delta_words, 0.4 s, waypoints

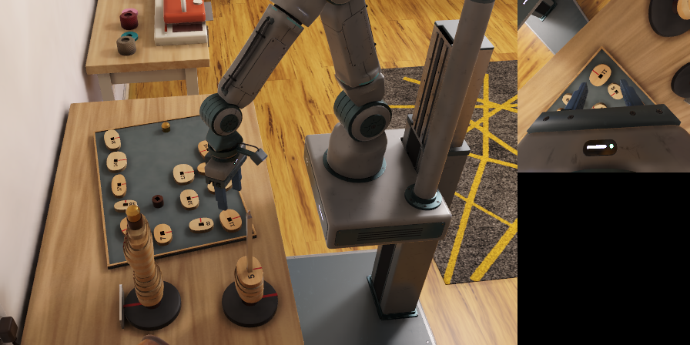R -62 900 909, 5 100 -3, -42 -1 -91, 61. Base. Camera 1014, 0 67 74, 100 -1 0

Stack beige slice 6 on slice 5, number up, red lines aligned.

R left 23 down 33 away 101 tipaway 1 ccw 43 tipleft 4 B500500500
